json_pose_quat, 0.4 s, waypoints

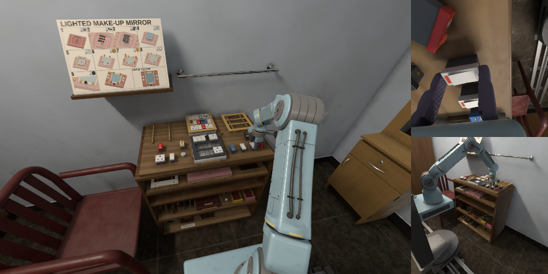R 604 -216 834, 0 0 -100, -100 -2 0, 44. Base. Head -11 40. Camera 24 169 1437, 76 -14 -64, -19 -98 0
{"arm": {"position": [0.604, -0.216, 0.834], "rotation": [0.002, 0.712, -0.702, 0.001], "gripper": 0.044}, "base": [0.000, 0.000, 0.000], "head": [-0.186, 0.694]}

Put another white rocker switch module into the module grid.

{"arm": {"position": [0.604, -0.210, 0.855], "gripper": 0.035}, "head": [-0.189, 0.694]}
